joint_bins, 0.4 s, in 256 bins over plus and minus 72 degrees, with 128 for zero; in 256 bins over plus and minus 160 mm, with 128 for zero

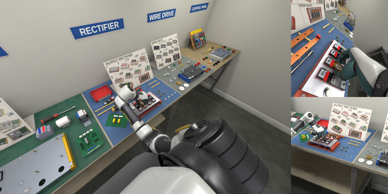R joints 20 1 82 -40 -99 82, 464 -352 72, 0 -5 -100, 1 -100 5, 29, tips 15 25 124, 24 69 125, 6 69 125, -10 40 66, -22 39 59. Torso joints 447. Base. Head -39 48. Camera 52 -53 698, 52 -42 -75, -63 -77 0

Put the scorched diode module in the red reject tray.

128 128 128 128 128 128 27 128 132 128 128 125 128 128 125 128 128 128 128 128 128 128 128 128 128 128 128 128
